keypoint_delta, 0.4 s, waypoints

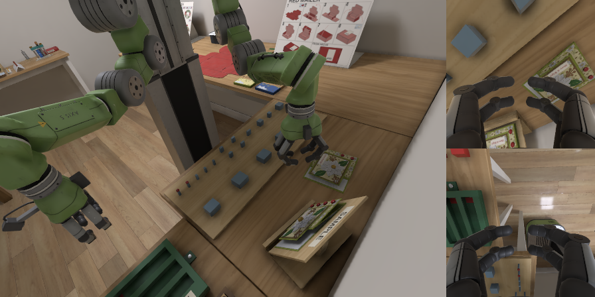R -367 401 242, 2 100 3, -71 0 70, 22, tips 18 -19 131, 18 19 130, -18 19 131, -18 -19 130. L 132 461 419, 1 100 -7, 99 -1 11, 19, tips 19 18 130, 18 -17 131, -18 -18 131, -18 17 131. Base. Camera 1312, -12 67 73, 98 18 0

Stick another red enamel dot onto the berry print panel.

R500500500497501504504501497t500499500i500500500m500500499r500500500 L355499483494499498502499502t500500500i500500500m500500500r500500500 B500500500
